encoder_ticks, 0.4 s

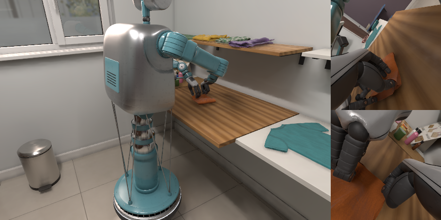R joints 71 6 -88 52 93 -47 -43, 537 28 794, -1 -5 -100, 19 98 -5, 0, tips 21 44 80, 17 48 125, 6 44 74. L joints 62 34 -84 92 89 -38 -51, 445 29 812, 13 -16 -98, 5 99 -15, 20, tips 15 -29 125, 21 -64 126, 4 -64 126. Torso joints 312. Base. Camera -500 -982 1328, 51 75 -41, 82 -57 -2
2859,2121,1050,2639,3110,1518,1556,0,21,44,80,17,48,125,6,44,74,2753,2431,1095,3100,3056,1618,1465,20,15,-29,125,21,-64,126,4,-64,126,312,0,0,2048

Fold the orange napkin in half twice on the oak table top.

2858,2120,1050,2636,3111,1518,1554,0,21,44,80,16,52,126,6,44,74,2794,2426,1068,3110,3008,1557,1547,16,15,-31,125,21,-62,126,4,-62,125,312,0,0,2048
